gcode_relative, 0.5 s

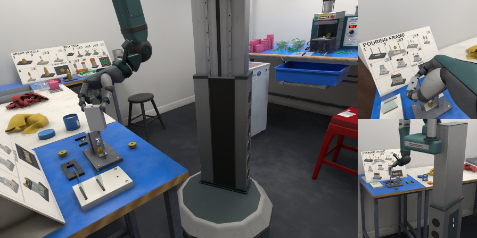R 570 -150 977, 72 31 -63, 40 -92 0, 24, tips 15 20 124, 16 71 126, 6 45 63. Base. Camera 969 345 1164, -80 -46 -39, -46 88 -10

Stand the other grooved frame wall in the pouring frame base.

G91 G1 X0.9 Y-3.2 Z-10.4 A0.4 B0.2 C-0.6 S8.4
